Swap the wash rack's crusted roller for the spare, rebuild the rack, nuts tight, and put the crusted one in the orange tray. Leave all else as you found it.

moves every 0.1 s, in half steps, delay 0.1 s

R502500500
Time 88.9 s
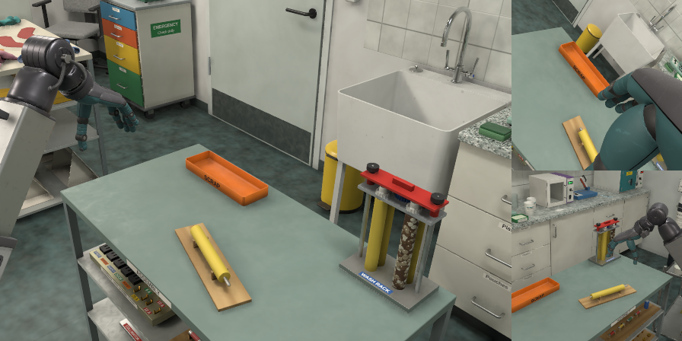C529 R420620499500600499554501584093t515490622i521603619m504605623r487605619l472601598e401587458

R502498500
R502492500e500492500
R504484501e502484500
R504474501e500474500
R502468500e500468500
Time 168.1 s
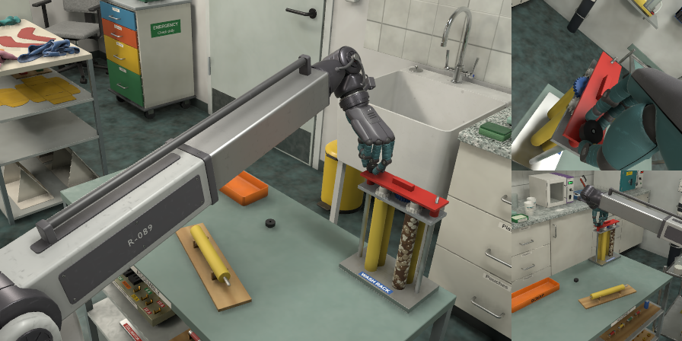C529 R566637498499600499571500430021t515528623i524565623m506564623r492532578l482532570e527590495

R500500498500392498500t501514495i499497499m500494497r500499496l501499496
R500498498500392498500t501514495i499494498m500493497
R502498498500392498500t501515495i499492498m500490497r500499496l501499496
R502498498502392500500t500515495r500499496l501499496
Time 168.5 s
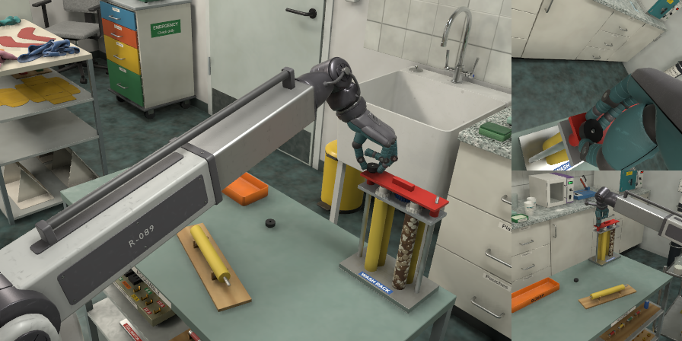C529 R566637498499600499600501501020t516531621i523567623m506564623r492531575l483531566e522591475

R502498498502394500500r500499496
R502498498502394500500r500499496l501500496
R502498498502392500500r500499496l501500496
R502498498502392500500
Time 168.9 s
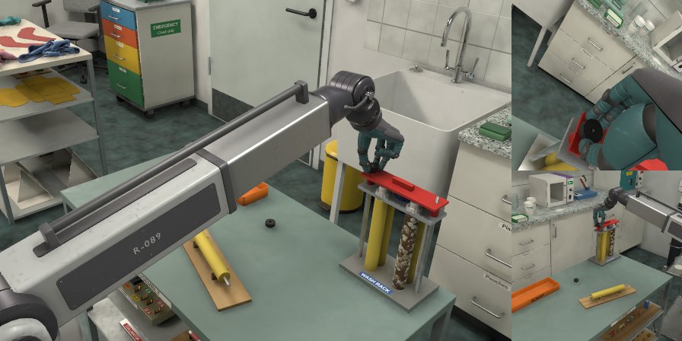C529 R566637498500600498570502572019t516530622i523566623m506564623r492529571l483531562e533590460

R500498498502392502500r500499496l500500497
R500500498502392502500
R500500498502398502500r500500496l500500498
R500498498502436502500
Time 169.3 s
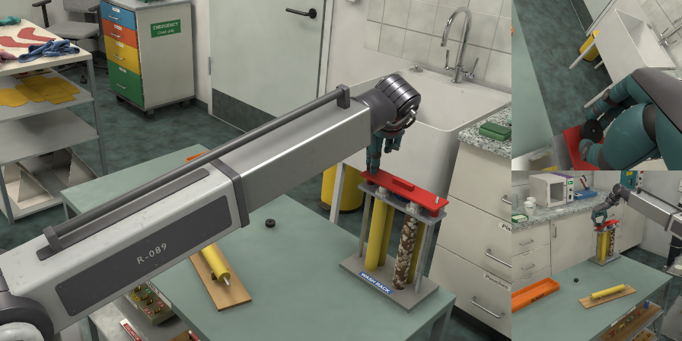C529 R566637498501600499498501600019t515530622i523566623m506564623r492528567l483531558e552590458

R502498498501476504500
Rt500513496i500494499m500492497r500500497
Rt500510497i500496499m500493497
R500498498500502500500t500508498i500497499m500495498r500500498
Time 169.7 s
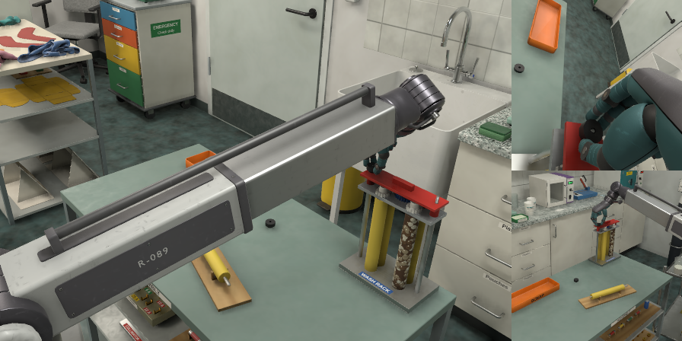C529 R567637498500600500478500598020t515530622i524566623m506563623r492529565l483531557e556590459

Rt500503499i499499499m500498499r500500501
Rt500500499i499500500m500501500
R501498496500502500500t500499500i499501500
R501498496500510500500m500501500
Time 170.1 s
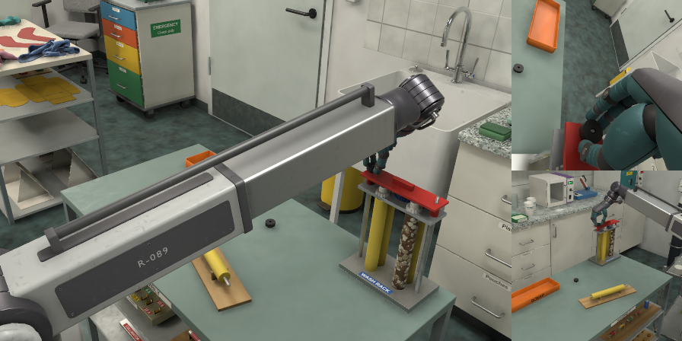C529 R567637498500600500479500598023t515528622i523567623m506565623r492528565l483531557e556590459

R500498498500546500500t500499500i500501500
R500498498500584500500t500497500i500503500m500502500
R498498498500602500500t500495500i500505501m500506500r500500503l500500502
R498498498500606498500i501504500m500506499r500500505l500500508
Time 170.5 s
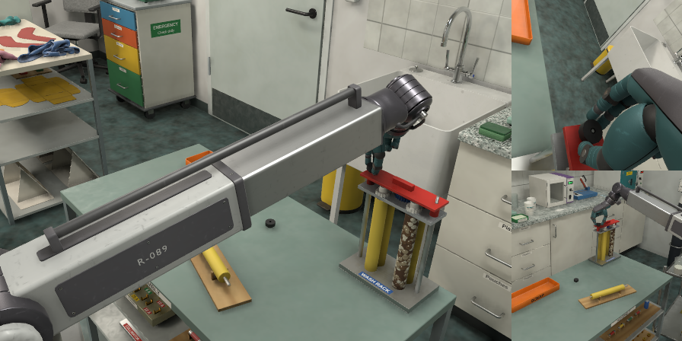C529 R566637498499600499530501595029t515526622i523570623m506568624r492528566l483531557e542590457

R500498498500608498500t500498500i501501500r499502508l499500506
R500498500500608498500l499501509
R502498502500608498500r499501503
R502498502501606496500r500501505l500502506
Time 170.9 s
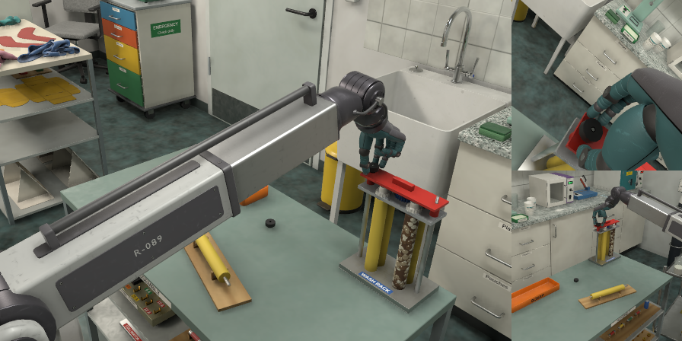C529 R566637498498600500589502545033t515523622i524571623m506572623r492530574l482531566e526590466

R502500500498608498500r500501503l500501502
R502500498498608498500m500499500r500501503l500501502
R504498501498608498500l500501502
R504498499498610500500
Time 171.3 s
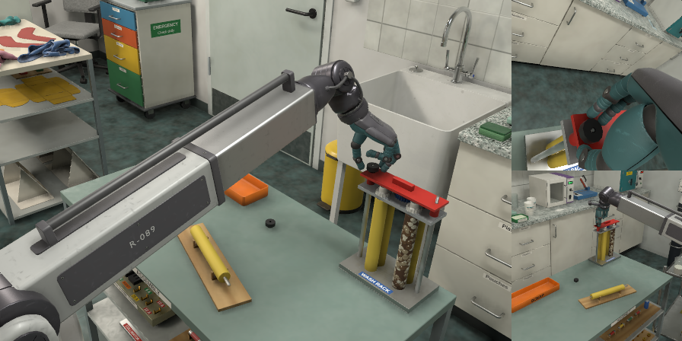C529 R566636498499600501595501469033t515523622i524571623m506572622r492531578l482532569e523590485

R504500499498608502500
R502500500498600502500
R502500500498564500500
R502500498498524500500
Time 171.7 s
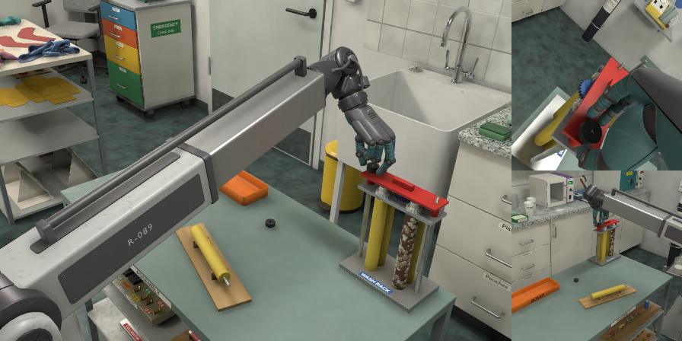C529 R566636499500600501557501418033t515523622i524571623m506571622r492531578l482533570e532589501

hold
hold
Rt500502500i500498500m500499500
R502500498t500505500i500495500m500496500
Rt500508500i500492500m500493500
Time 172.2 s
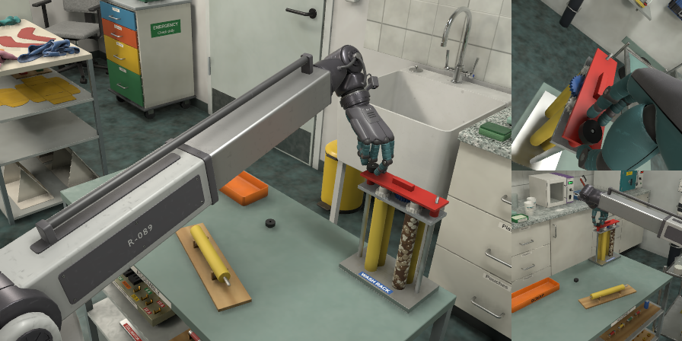C529 R566637498500600500554500416029t515525622i524569623m506570622r492531578l482533570e532590501

R502500498500490500500t500510500i500495500m500490500
R502500498500454500500t500499500i500494499m500496500
R502500498500416500500t500502499i499498500m501500500
R500500498500398500500t501509497i499495499m500498498r500499497l501499499
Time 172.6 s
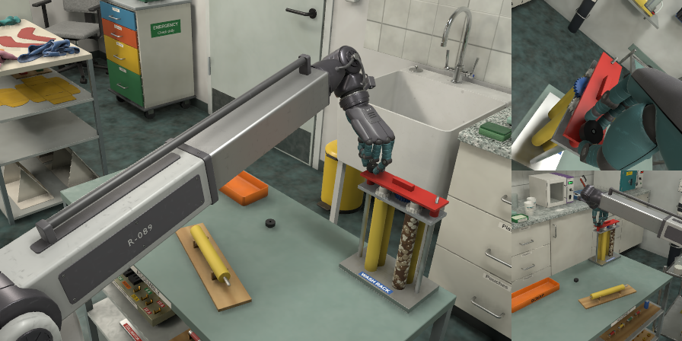C529 R567637498500600500571500430022t515527623i524564623m506565623r492531578l482533570e527590495

R500500498500392500500t501516495i499494499m500495498r500499496l501499496
R500500498500392498500t501517494i499492498m500494497r500499496l502499496
R501498496502394498500t500516495i499491498m500493497r500499496l502499496
R503498497502394500500t500515495r500499496l502500496
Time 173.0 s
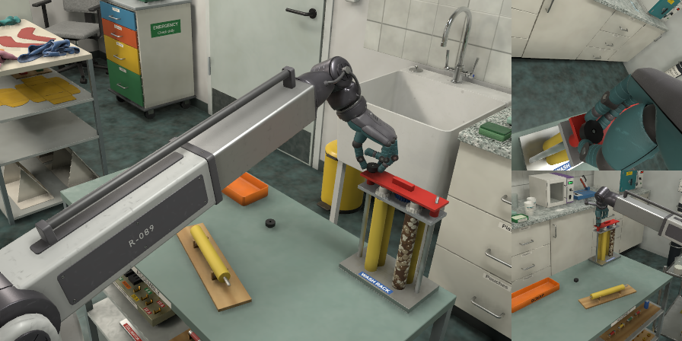C529 R566637499499600499599501511020t516530622i524564623m506565622r492530575l483531566e522590475

R503498497502392500500r500499496l501499496
R503498497502392498500r500499496l501499496
R503500497502394500500r500499496l500499496
R503500497502394500500
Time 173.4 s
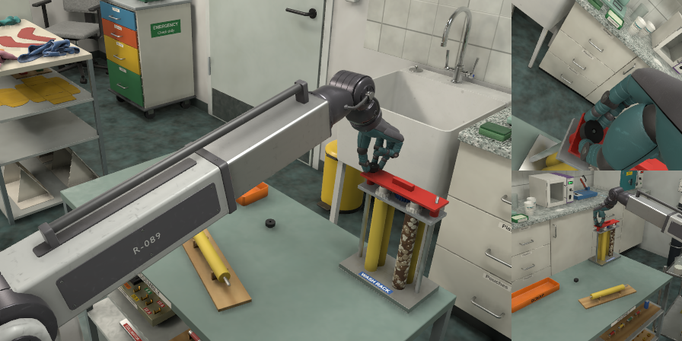C529 R566637498500600498562501578020t515530622i524564623m506565622r492529570l484530561e533590460

R505498497502392502500r500499496l500500498
R505500497502392502500r500499496l500501498
R504500499502400502500
R502498498502436502500
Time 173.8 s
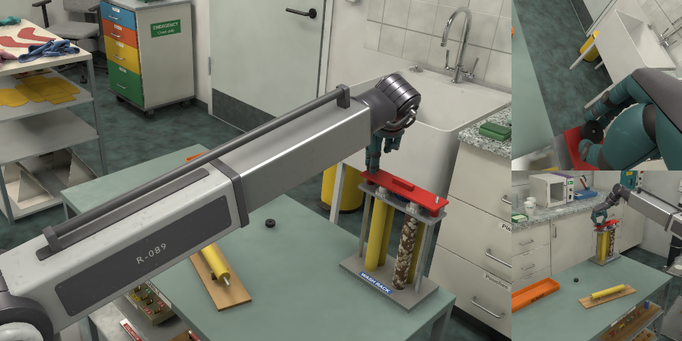C529 R566637498501600499490501599020t515530622i524563623m506565622r492528566l483531558e552590458

R502500498502474502500r500501497
R502500498
hold
Rt500511497i499494499m500495499
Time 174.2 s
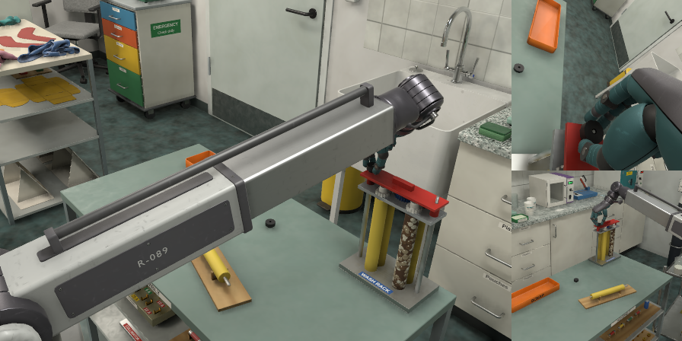C529 R566637498500600500478500598020t516530622i524563623m506565622r492528565l483531557e556590459

R502498498t500504499i500498500m500498500r499500500
R502498498500502500500t500499500i500501500m500501500r500500501
hold
R503498497500510500500t500499500i500501500
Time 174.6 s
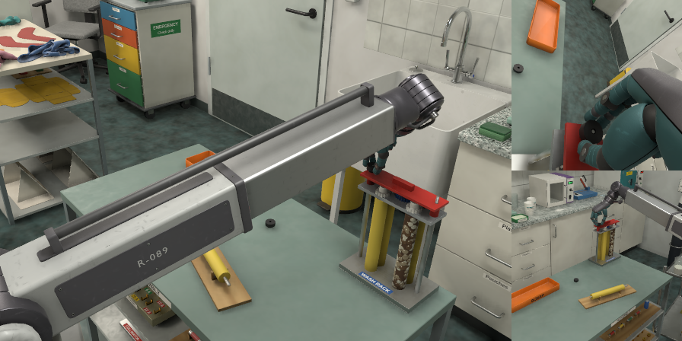C529 R566636498500600500479500598023t516528622i525565623m506566623r492528566l483531557e555590459

R503498497500546502500i500501500m500501500
R500500498500584500500t500497500i500503500m500503500
R498500498500602500500t500496500i499507499m500506500r500500503l500500503
R500498498500606498500i499507499l500499505
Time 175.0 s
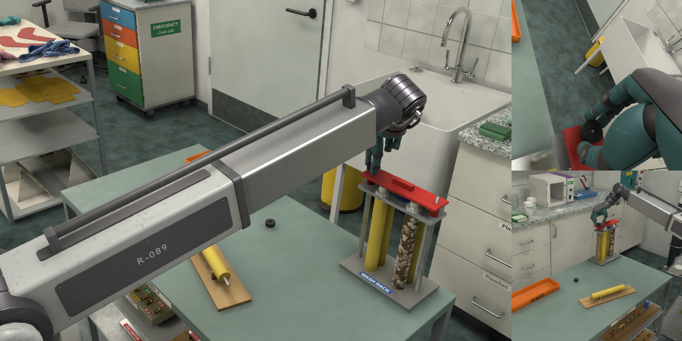C529 R566637498499600499530501595028t516525622i524568624m507570623r492528566l483531558e542590457

R500498500500608498500m500503500r499502506l499501509
R500498500500608498500i500501500m500499500r499502506l500500505
R500498500500606498500m500499500r499502506l500501503
R502498500500606498500t499500500r500501504l500501502
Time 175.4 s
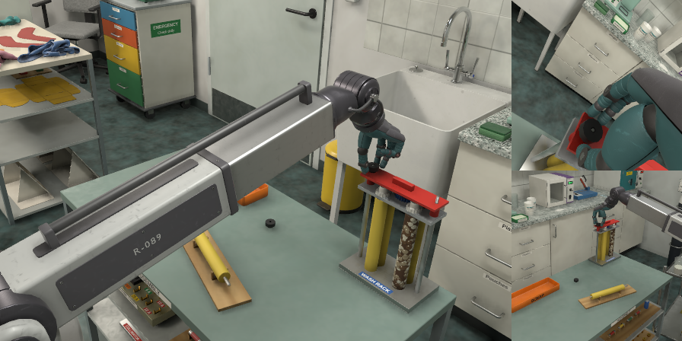C529 R566636498498600500593502537033t516524622i524572623m507571623r491531575l482531565e526590466

R502498500498608498500i500499500r500501503l500501502
R502498500498608498500r500501503l500501505
R502500500498608500500
R502500500498608500500
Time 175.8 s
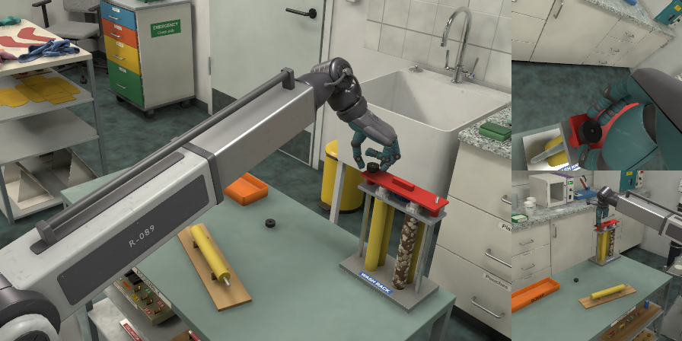C529 R566636498499600501595501468033t515524622i524572623m507571623r491532578l482532569e523590485

R504500501498608500500l500500502
R504500499498600502500
R502500498498564502500
hold
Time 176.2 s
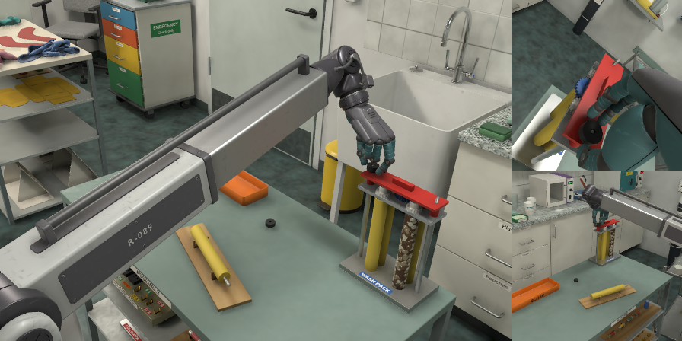C529 R567636498500600501555501416033t515524622i524572623m507571623r491532579l482532570e532589501

R500498498498504502500
hold
hold
R500502498t500502500i500499500m500499500
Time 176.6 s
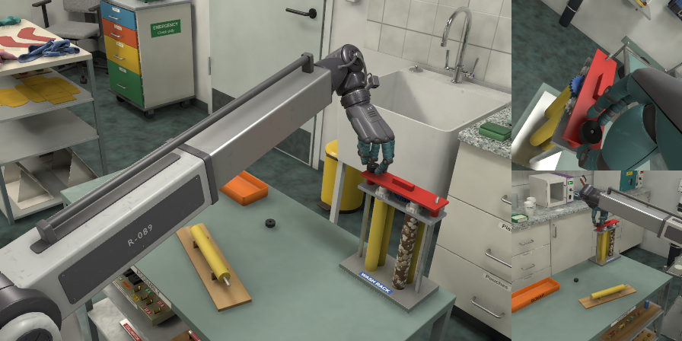C529 R566636498500600500553500415033t515524622i524572623m507571623r491532579l482532570e533589501

R500504498t500505500i500496500m500495500
R502502498500498500500t500508500i500492500m500492500
R502500498500490500500i500490499m500490500
R503500497500454500500i500495500m500496500
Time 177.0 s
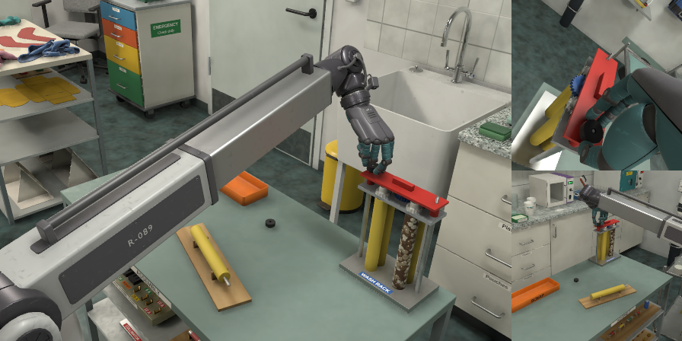C529 R566637498500600499556500417022t515529622i524566623m507565623r491532579l482532570e532590501

R500500498500416500500t501503499i499500500m500499500r500499499
R500500498500398500500t501510496i499498499m500497498r500499496l500500498
R500500498500392500500t501515494i499494498m500494497l501499496
R502500498502392498500t500515495i499493498m500493497r500499496l502499496
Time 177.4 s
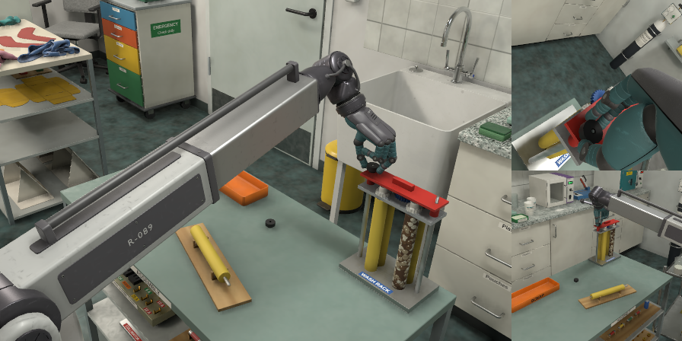C529 R566637498499600499596501472020t516530622i524566623m506565623r492531576l482532568e523590485

R502498498502392498500t500515495i499492498m499492497r500499496l502500496
R502498498502392498500r500499496l502500496
R502498498502394500500r500499496l501499496
R503498497502394500500r500499496l501499496
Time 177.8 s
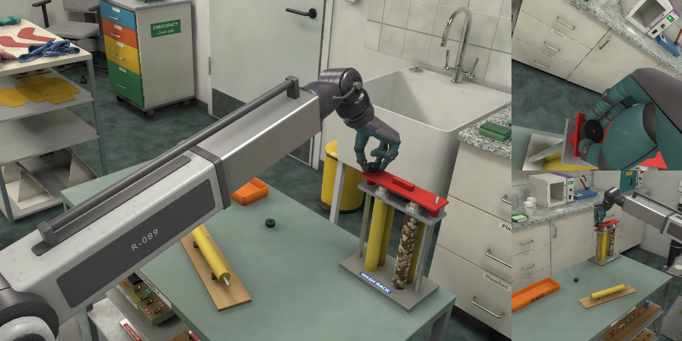C529 R566637498499600498587501548019t515530621i524565623m505565623r492530573l484531563e526591466

R503498497502392500500t500514495r500499496l500499496
R503498497502392500500
R502498498502392502500m501492497r500499496l500500498
R502498498502392502500
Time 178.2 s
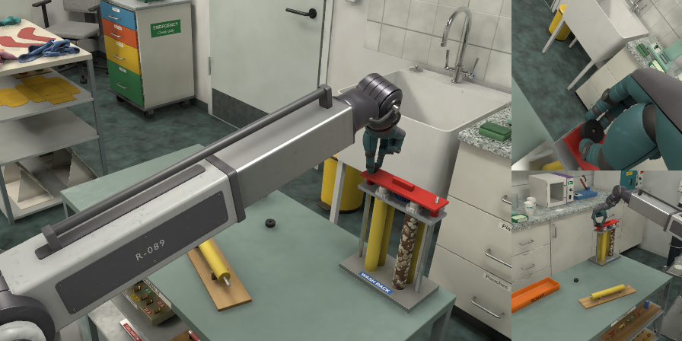C529 R566637498501600499517501599019t515530621i524565623m506565623r492529568l484530559e542590457

R502498498502398502500r500500496l500501499
R502498498502436502500
hold
Rr500500497l501500500
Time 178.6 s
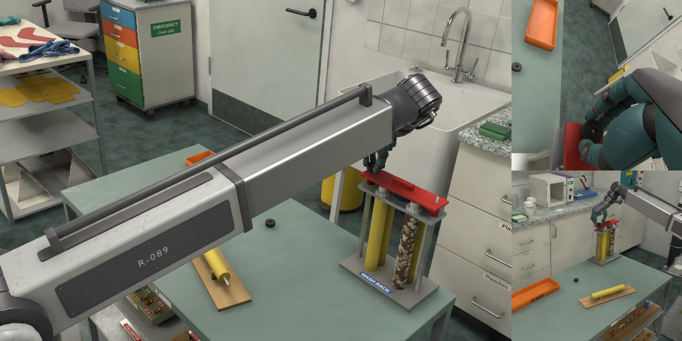C529 R566637498501600500479500598019t515530622i524564622m506565623r492529566l483531557e555590459

Rt499510497i499496499m500495498r500500497
Rt499508498i499497500m500496499
Rt500503500i500499500m500499500r499500500l500500501
Rt500500499i500499500m500500499r500500501
R503498497t500499500i500500499m500500499
R501498496500508500500i500501500m500501500
R500498498500546500500t500499500i500501500m500501500
